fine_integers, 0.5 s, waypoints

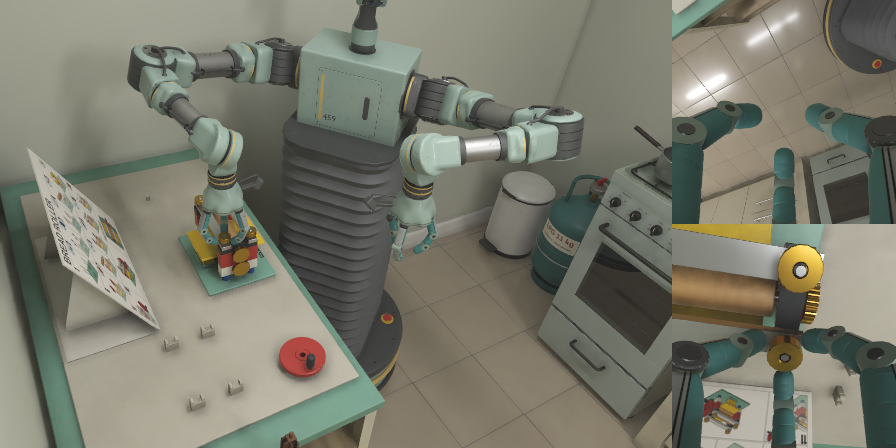R 494 -144 976, 0 0 -100, 88 47 0, 33, tips 0 -25 147, 21 12 146, -22 12 146. L 429 255 1041, 0 0 -100, -62 -78 0, 40, tips 0 28 146, 24 -14 146, -25 -14 146. Base. Camera 1376 354 1847, -75 -20 -63, -33 94 9
49432,-14410,97576,16176,26925,21,3335,0,-2452,14657,2138,1206,14623,-2177,1219,14636,42855,25528,104147,-29628,10340,46,3977,0,2759,14619,2390,-1431,14599,-2452,-1394,14637,0,0,0

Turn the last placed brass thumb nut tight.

49409,-14447,97533,17984,25762,-3,2348,0,-1952,14657,1738,1006,14623,-1777,1019,14636,42872,25606,104122,-29623,10338,52,4030,0,2770,14618,2466,-1466,14596,-2502,-1354,14632,3,-20,8
